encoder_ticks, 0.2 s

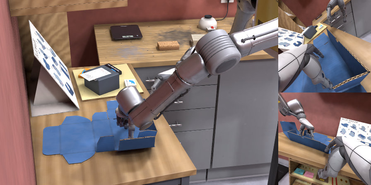R joints -8 30 -39 126 -15 -47 66, 481 -140 41, 33 40 -86, 94 -8 33, 46, tips 12 8 133, 17 94 135, 7 47 80, -11 44 71. L joints 84 27 -130 61 8 35 70, 664 25 17, 0 -1 -100, 5 100 -1, 64, tips 10 5 134, 16 -104 136, 7 -47 72, -11 -44 64. Torso joints 864. Base. Camera 985 1333 911, -23 -85 -47, -96 27 -1
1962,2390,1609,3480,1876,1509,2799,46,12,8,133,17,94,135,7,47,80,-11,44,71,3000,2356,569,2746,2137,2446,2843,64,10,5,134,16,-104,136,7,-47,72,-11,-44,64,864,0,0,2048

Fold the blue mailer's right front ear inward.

1968,2392,1611,3478,1883,1507,2799,46,12,8,133,16,94,135,7,47,81,-11,44,71,2987,2336,555,2717,2137,2451,2845,49,10,-7,135,16,-94,137,7,-47,69,-11,-45,62,863,0,0,2048
